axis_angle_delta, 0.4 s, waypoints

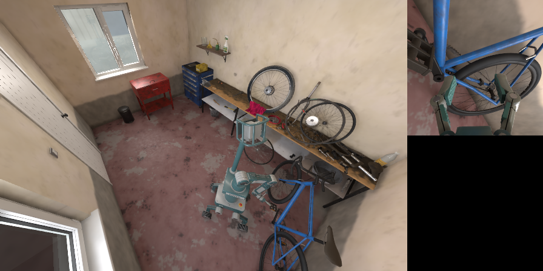R 455 32 503, 90 -38 -19, -1 -46 89, 50. Base. Camera -162 -683 2279, -20 65 -74, 95 30 0

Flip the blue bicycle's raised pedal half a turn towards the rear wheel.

position: 0.6 4.3 -5.6; rotation: -0.63 0.54 0.56 25.0
